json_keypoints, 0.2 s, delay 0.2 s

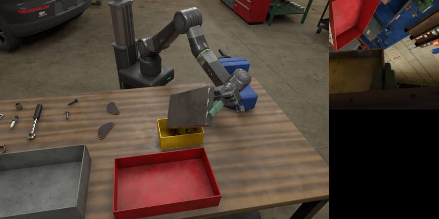R 699 -443 223, -3 -100 -8, 80 -7 59, 4. Camera 911 -994 738, -45 61 -66, 81 59 0
{"arm": {"points": [703.3, -323.7, 232.3, 689.6, -442.4, 216.0, 708.7, -444.1, 230.0]}}

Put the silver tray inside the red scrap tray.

{"arm": {"points": [699.0, -345.3, 292.2, 685.4, -462.2, 267.0, 699.9, -465.1, 280.4]}}
